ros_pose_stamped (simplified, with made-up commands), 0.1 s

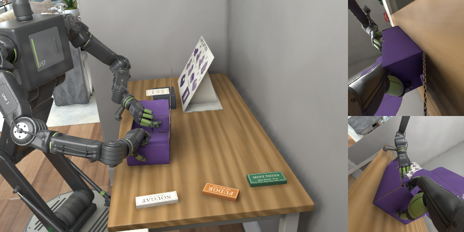R 542 -115 57, 23 57 -79, -30 81 50, 62, tips 15 8 125, 24 86 125, 6 84 125, -10 41 66, -21 39 60. L 510 89 53, 87 29 -40, -31 95 1, 0, tips 17 -36 124, 25 -48 125, 6 -48 126, -10 -43 56, -22 -42 51. Base. Camera 1048 -1016 701, -34 82 -45, 93 36 -6
right_pose: {position: {x: 0.5420, y: -0.1148, z: 0.0570}, orientation: {x: -0.110, y: 0.939, z: 0.287, w: 0.156}}
right_gripper: {position: 0.0622}
right_thumb: {thumb_x: 0.0150, thumb_y: 0.0080, thumb_z: 0.1245}
right_index: {index_x: 0.0240, index_y: 0.0860, index_z: 0.1251}
right_middle: {middle_x: 0.0061, middle_y: 0.0845, middle_z: 0.1254}
right_ring: {ring_x: -0.0098, ring_y: 0.0406, ring_z: 0.0655}
right_little: {little_x: -0.0208, little_y: 0.0387, little_z: 0.0597}
left_pose: {position: {x: 0.5103, y: 0.0889, z: 0.0530}, orientation: {x: -0.131, y: 0.826, z: 0.091, w: 0.540}}
left_gripper: {position: 0.0000}
left_thumb: {thumb_x: 0.0171, thumb_y: -0.0364, thumb_z: 0.1243}
left_index: {index_x: 0.0253, index_y: -0.0484, index_z: 0.1247}
left_middle: {middle_x: 0.0062, middle_y: -0.0479, middle_z: 0.1255}
left_ring: {ring_x: -0.0101, ring_y: -0.0431, ring_z: 0.0560}
left_little: {little_x: -0.0220, little_y: -0.0421, little_z: 0.0509}
base: {forward: 0.0000, left: 0.0000, turn_left: 0.000}

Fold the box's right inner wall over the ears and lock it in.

right_pose: {position: {x: 0.5419, y: -0.1142, z: 0.0535}, orientation: {x: -0.109, y: 0.941, z: 0.282, w: 0.154}}
right_gripper: {position: 0.0455}
right_thumb: {thumb_x: 0.0150, thumb_y: 0.0150, thumb_z: 0.1240}
right_index: {index_x: 0.0240, index_y: 0.0825, index_z: 0.1256}
right_middle: {middle_x: 0.0061, middle_y: 0.0809, middle_z: 0.1249}
right_ring: {ring_x: -0.0098, ring_y: 0.0406, ring_z: 0.0640}
right_little: {little_x: -0.0208, little_y: 0.0387, little_z: 0.0582}
left_pose: {position: {x: 0.5120, y: 0.0922, z: 0.0490}, orientation: {x: -0.125, y: 0.810, z: 0.098, w: 0.565}}
left_thumb: {thumb_x: 0.0199, thumb_y: -0.0725, thumb_z: 0.1062}
left_index: {index_x: 0.0181, index_y: -0.0333, index_z: 0.1167}
left_middle: {middle_x: 0.0040, middle_y: -0.0313, middle_z: 0.1139}
left_ring: {ring_x: -0.0106, ring_y: -0.0427, ring_z: 0.0557}
left_little: {little_x: -0.0217, little_y: -0.0421, little_z: 0.0508}
base: {forward: 0.0000, left: -0.0001, turn_left: 0.000}
